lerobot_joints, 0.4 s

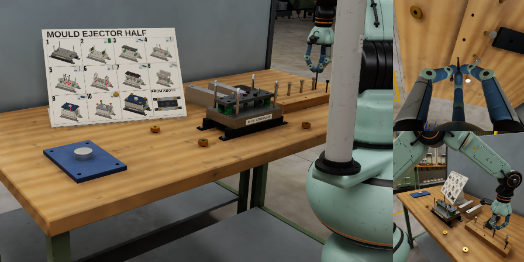R joints 41 36 82 3 58 -31, 432 -381 1033, 0 -1 -100, 98 -20 0, 6, tips 0 -11 146, 10 6 146, -9 5 146. Torso joints 318. Base. Camera -540 973 1380, 72 -60 -35, -63 -78 4
{"j1.pos": 41.3, "j2.pos": 36.0, "j3.pos": 82.2, "j4.pos": 2.8, "j5.pos": 58.4, "j6.pos": -31.1, "grip.pos": 4, "thumb_x.pos": 0.0, "thumb_y.pos": -11.4, "thumb_z.pos": 145.7, "index_x.pos": 9.8, "index_y.pos": 5.9, "index_z.pos": 146.1, "middle_x.pos": -9.0, "middle_y.pos": 5.2, "middle_z.pos": 145.7, "t1.pos": 318.2, "forward.pos": 0.0, "left.pos": 0.0, "turn_left.pos": 0.0}

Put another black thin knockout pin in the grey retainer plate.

{"j1.pos": 36.6, "j2.pos": 29.1, "j3.pos": 90.0, "j4.pos": 2.3, "j5.pos": 57.6, "j6.pos": -31.7, "grip.pos": 0, "thumb_x.pos": 0.0, "thumb_y.pos": -0.9, "thumb_z.pos": 140.2, "index_x.pos": -3.7, "index_y.pos": -2.2, "index_z.pos": 138.0, "middle_x.pos": 3.0, "middle_y.pos": -1.6, "middle_z.pos": 137.8, "t1.pos": 318.2, "forward.pos": 0.0, "left.pos": 0.0, "turn_left.pos": 0.0}
